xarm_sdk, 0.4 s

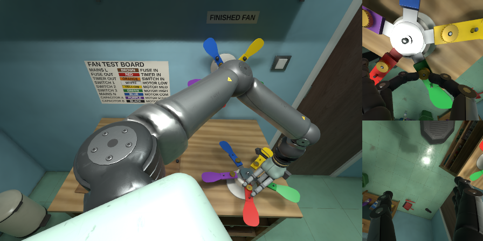R 522 -272 453, 0 0 -100, 0 100 0, 126, tips 0 -75 145, 23 74 147, 0 74 147, -23 74 147. L 567 216 119, -6 1 -100, 100 3 -6, 16, tips 0 20 128, 23 -103 128, 0 -14 130, -23 -103 128. Base. Head 64 42. Camera 93 74 786, 32 66 -67, 90 -44 0
right.set_servo_cartesian([521.9, -271.6, 452.7, 180.0, -0.1, 180.0])
right.set_gripper_position(850)
right.move_thumb(0.0, -75.3, 145.1)
right.move_index(23.0, 73.6, 146.7)
right.move_middle(0.0, 73.6, 146.7)
right.move_ring(-23.0, 73.6, 146.7)
left.set_servo_cartesian([567.5, 215.9, 119.2, -176.7, -0.4, 91.7])
left.set_gripper_position(111)
left.move_thumb(0.0, 20.2, 128.4)
left.move_index(23.0, -103.2, 127.9)
left.move_middle(0.0, -14.0, 130.1)
left.move_ring(-23.0, -103.0, 128.0)
base.move(0.0, 0.0, 0.0)
head.move(63.8, 42.3)

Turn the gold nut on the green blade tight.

right.set_servo_cartesian([521.8, -271.3, 453.0, 180.0, -0.1, 180.0])
left.set_servo_cartesian([566.2, 218.1, 118.4, -176.3, -0.8, 39.6])
left.set_gripper_position(11)
left.move_thumb(0.0, 11.5, 124.3)
left.move_index(23.0, -103.8, 128.3)
left.move_middle(0.0, 0.8, 121.2)
left.move_ring(-23.0, -102.7, 128.3)
